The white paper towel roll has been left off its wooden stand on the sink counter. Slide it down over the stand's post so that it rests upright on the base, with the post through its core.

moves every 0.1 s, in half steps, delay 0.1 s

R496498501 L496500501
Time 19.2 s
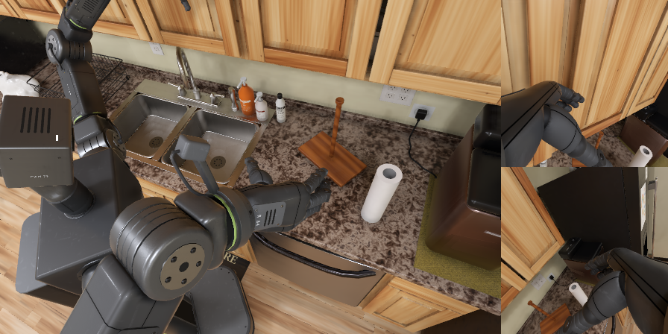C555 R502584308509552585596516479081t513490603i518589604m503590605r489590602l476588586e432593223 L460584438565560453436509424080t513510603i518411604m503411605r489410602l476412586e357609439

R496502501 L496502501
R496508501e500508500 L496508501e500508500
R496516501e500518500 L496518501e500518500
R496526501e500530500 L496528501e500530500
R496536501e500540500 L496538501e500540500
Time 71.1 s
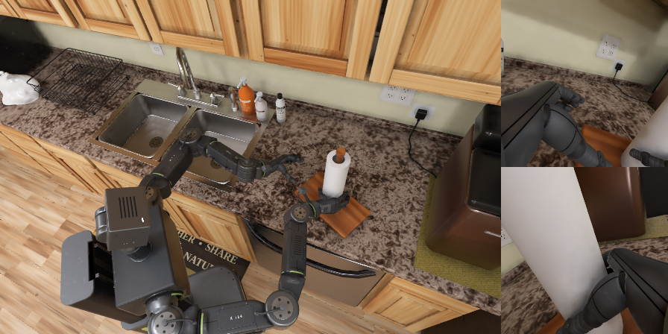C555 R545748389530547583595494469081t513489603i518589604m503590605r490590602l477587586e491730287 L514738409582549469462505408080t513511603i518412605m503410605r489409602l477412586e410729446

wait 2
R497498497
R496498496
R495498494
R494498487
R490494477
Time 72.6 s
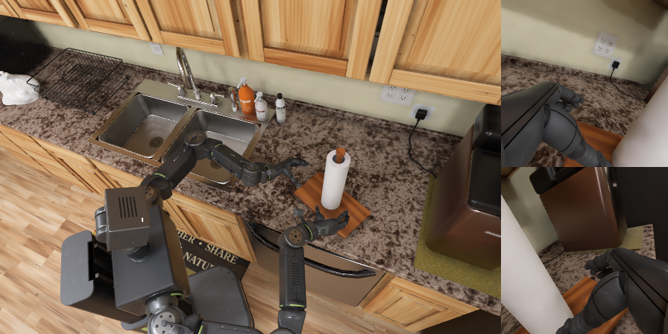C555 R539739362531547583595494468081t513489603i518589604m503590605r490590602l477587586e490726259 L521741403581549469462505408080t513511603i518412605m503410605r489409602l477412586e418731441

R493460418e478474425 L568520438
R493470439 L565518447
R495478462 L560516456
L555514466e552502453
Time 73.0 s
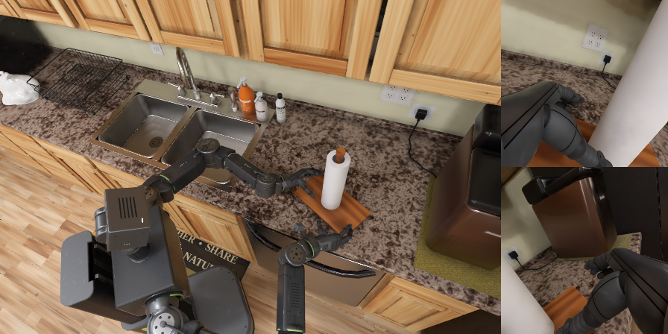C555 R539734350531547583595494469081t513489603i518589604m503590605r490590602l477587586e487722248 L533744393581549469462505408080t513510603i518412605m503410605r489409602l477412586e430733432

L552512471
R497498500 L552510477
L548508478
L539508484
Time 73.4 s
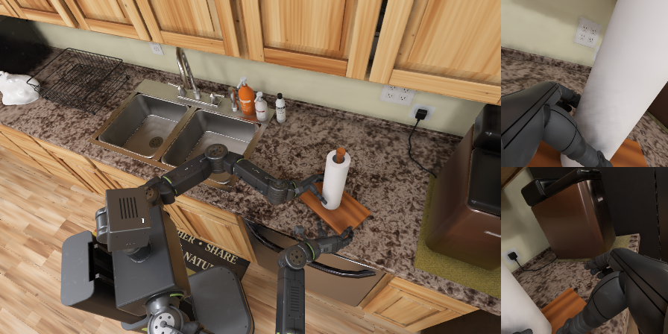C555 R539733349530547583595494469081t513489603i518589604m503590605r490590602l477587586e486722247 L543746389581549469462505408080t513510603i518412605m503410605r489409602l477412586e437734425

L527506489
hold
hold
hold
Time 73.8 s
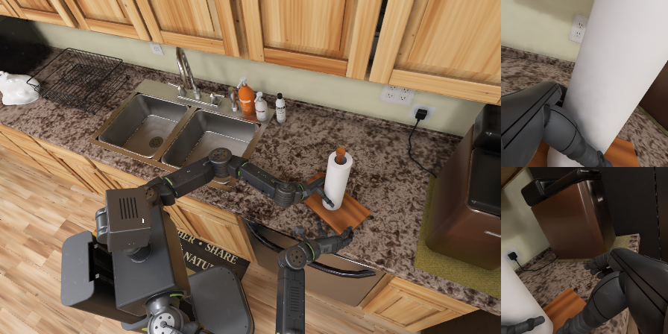C555 R538733349530547583595494469081t513489603i518589604m503590605r490590602l477587586e486722247 L547747387581549469462505408080t513511603i518412605m503410605r489409602l477412586e440734422

L497498500
hold
Lt500493501i500503501m500503500r500503500l500502501
Lt500490502i500508501m500509500r500509500l500506503
Lt500491501i500512501m500512500r500512500l500508504
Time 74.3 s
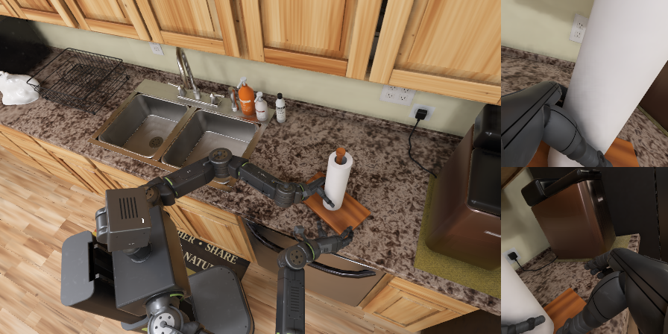C555 R539733349530547583595494469081t513489603i518589604m503590605r490590602l477587586e486722247 L547747387582549469462505408080t513507604i517414605m503412605r489411603l477414587e440734421

Lt500499501i501500500m500512500r500511500
Lt500493501i500496499m500498500r500501500l500501501
Lt500485501i500498500m500496500
Lt500478501i499508502m500497500
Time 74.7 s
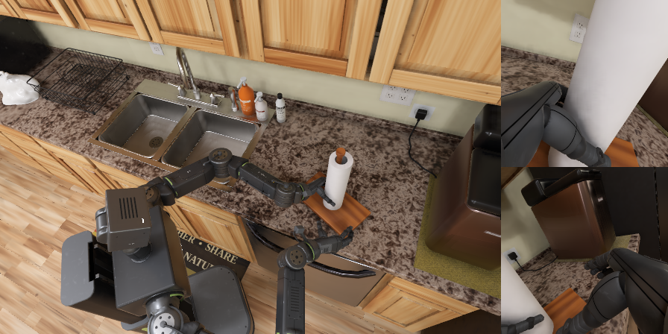C555 R539733349530547583595494469081t513489603i518589604m503590605r490590602l477587586e486722247 L547747387582549469462505408073t513503605i518415606m503420606r489421603l476419590e440734421

Lt500483500i500512502m500502500
L498500504t500484500i500514502m500504500r500502500l500501500
L501500516500496500500i500512502m500504500
L504500531500492500500t500484499i500510501m500504500r500504500l500502501
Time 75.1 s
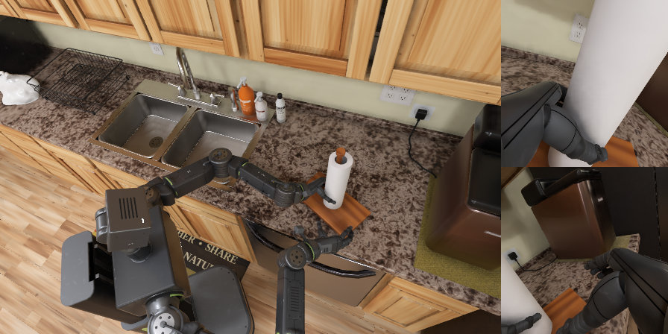C555 R538733349530547583595494469081t513489603i518589604m503590605r490590602l477587586e487722247 L547747387582549469462505408062t513495605i518421607m503421605r489420603l477421590e440734422

L508498547500486500500t500484499i500511500m500504500
L511498560500484500500e500494500
L512498564500482500500e501492499
L512498567501482499500t500483498i500509500m500506500r500504500l500503501e501492499
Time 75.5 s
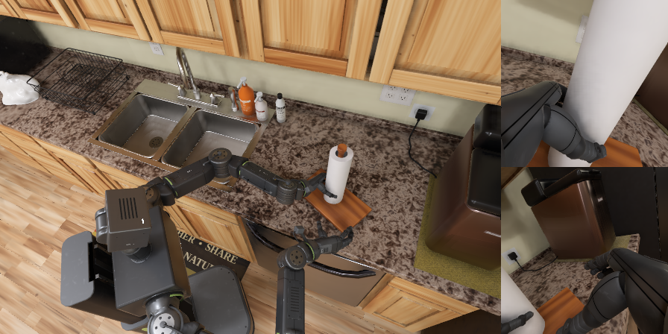C555 R539733349530547583595494469081t513489603i518589604m503590605r490590602l477587586e487722247 L549747395583549475469505405056t513493605i518425606m503423605r489423603l477422591e440733422

L513498571501486499500e500496500
L515498576501490499500t500483498i500509500m500507500r500504500l500503501e500492503
L516498583500494500500t500486498i500506500m500505499
L516498586500496500500t499491499i500503500m500502499l500501500
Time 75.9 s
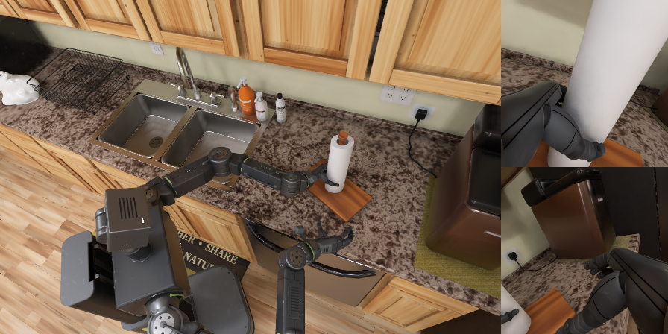C555 R538733349530547583595494469081t513489603i518589604m503590605r490590602l477587586e487722247 L552747407585549482477505403053t513491605i517426606m503425606r489426603l477425592e439732423

L517498587t499494500i500501500m500501500
L518498589501496499500t499497500i500499500m500501500r501500500
L518498589t499498500i500498500m500500501
L517500590t499499500r500499500
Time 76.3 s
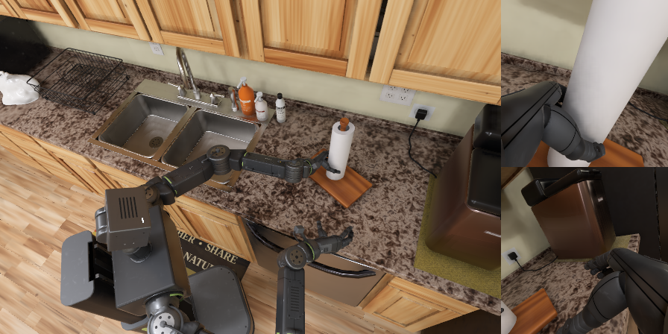C555 R538733349530547583595494469081t513489603i518589604m503590605r490590602l477587586e486722247 L555747422585549484478505402054t513492605i517425606m503424605r489426603l477426592e439731423

L515500589500498500500t499499500i501499500
L514500584t500499500i500499499m500500499
L513500571500496500500t500495500i500501500m500501499
L509498554t501490500i500503500m500502499r500501500
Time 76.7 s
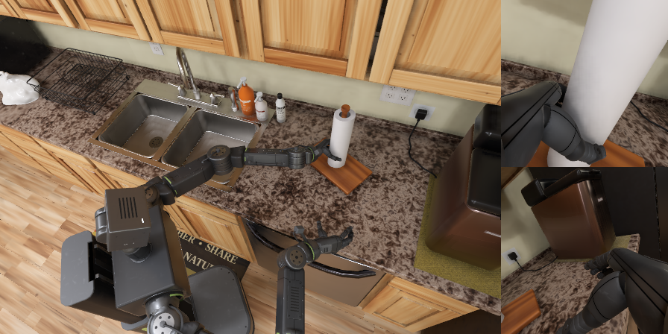C555 R538733349530547583595494469081t513489603i518589604m503590605r490590602l477587586e486722247 L559747436585549484479505402058t513494605i518424606m503424606r489425603l477426592e441730421

L504498534t500491500
Lt500493500i500502500l500501500
Lt500495500i500501500r500500499
Lt500497500i499500500m500501500
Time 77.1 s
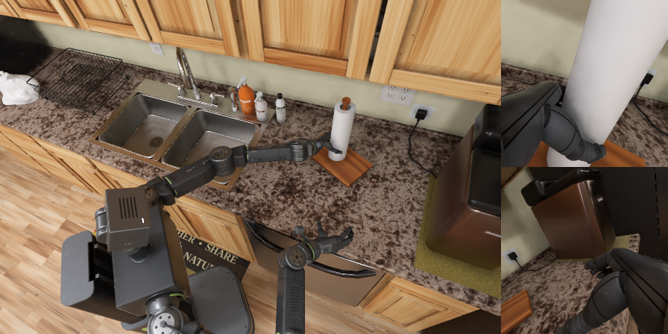C555 R539733349530547583595494469081t513489603i518589604m503590605r490590602l477587586e486722247 L560747442586549486480505402056t513493605i518425606m503424605r489425603l477427592e442729420

hold
Lt499498500i500499500r500501500
L494498497t500499500i501500500m500501500
L490498492t500499500m500501500r500500501e496496504
L488498489t500501500i501500500m500499500r500499500l500499500
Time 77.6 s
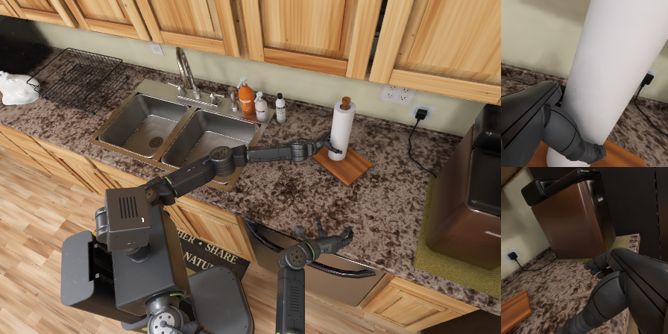C555 R539733349530547583595494469081t513489603i518589604m503590605r490590602l477587586e486722247 L560747442586549486481505402058t513494604i518423605m503424605r489425602l477427592e442729420

L489498491t500501500i500499500m500498500r500498500l500498500
L490500492t500502500i500498500m500497500r500497500l501500500
L490500498t500503500i499497500m500497500r500497500l501499500
L484498501t500511500i499494500m500492500r500492500l500491496
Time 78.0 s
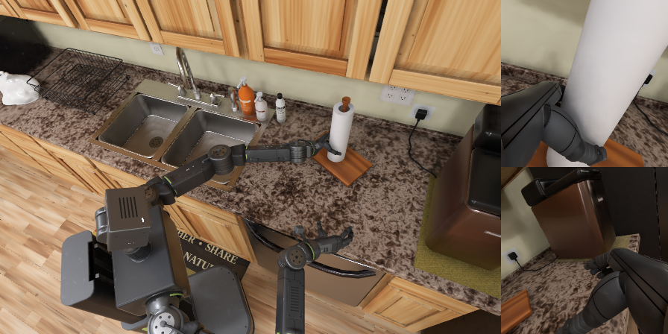C555 R538733349530547583595494469081t513489603i518589604m503590605r490590602l477587586e486722247 L559747440586549486481505402063t513497604i518421605m503421605r489422602l477426592e441729422

L473494506t500517497i500488498m500489500r500490500l499487494
L456490508t500513498m500491500l499489495
L437486514t500506499i501495499r500494500
L426480516
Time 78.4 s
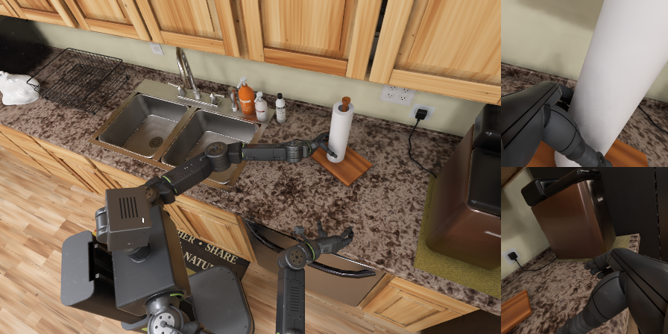C555 R539733349530547583595494469081t513489603i518589604m503590605r490590602l477587586e486722247 L553746441586549486481505402080t513512603i518410604m503410605r489412602l476414587e435730429

L418476517t500499501e430492563
L416468517
L413462517
L413454517
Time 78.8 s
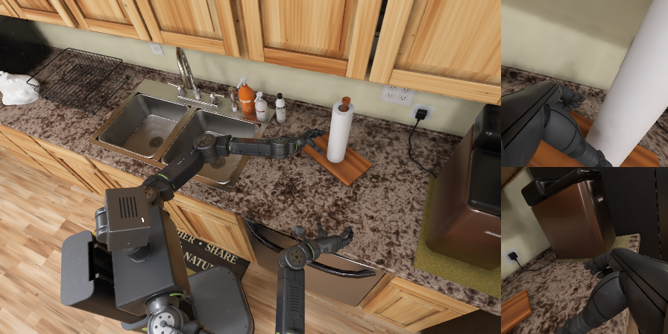C555 R538733349530547583595494469081t513489603i518589604m503590605r490590602l477587586e486722247 L539741444586549486481505402080t513511603i518410604m503410605r489410602l476412586e422729439

L416450517
L427454515
L444464513
L464476508
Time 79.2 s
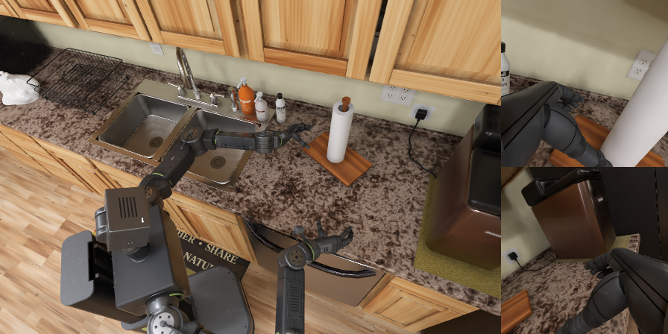C555 R538733349530547583595494469081t513489603i518589604m503590605r490590602l477587586e486722247 L526733447586549486481505402080t513511603i518410604m503410605r489410602l476412586e411726446

L480488505
hold
hold
hold
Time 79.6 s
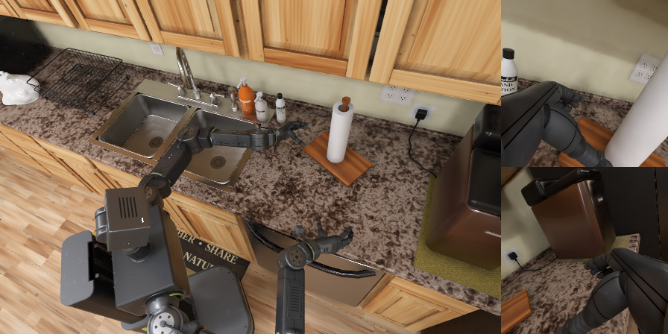C555 R539733349530547583595494469081t513489603i518589604m503590605r490590602l477587586e486722247 L524732447586549486481505402080t513511603i518410604m503410605r489410602l476412586e409726447

hold
hold
hold
L499500501
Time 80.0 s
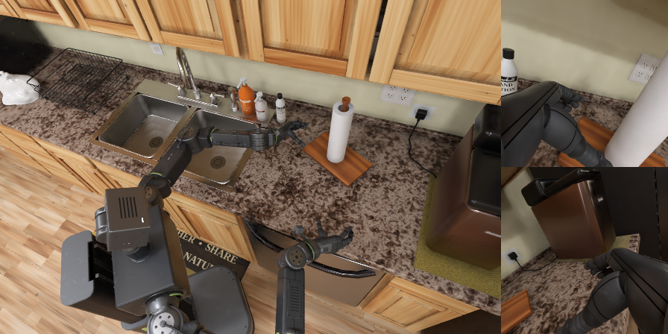C555 R538733349530547583595494469081t513489603i518589604m503590605r490590602l477587586e486722247 L524732447586549486481505402080t513511603i518410604m503410605r489410602l476412586e409726447

hold
hold
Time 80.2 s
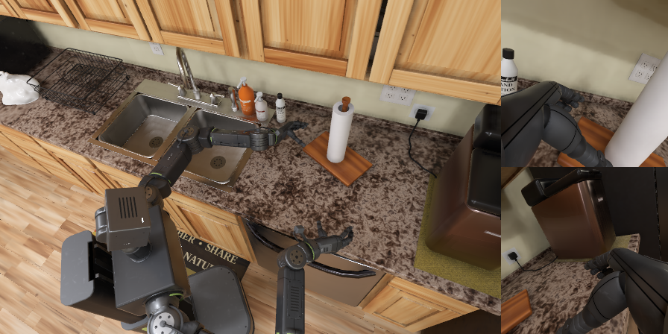C555 R538733349530547583595494469081t513489603i518589604m503590605r490590602l477587586e486722247 L524732447586549486481505402080t513511603i518410604m503410605r489410602l476412586e409726447

hold
hold
hold
hold
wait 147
done
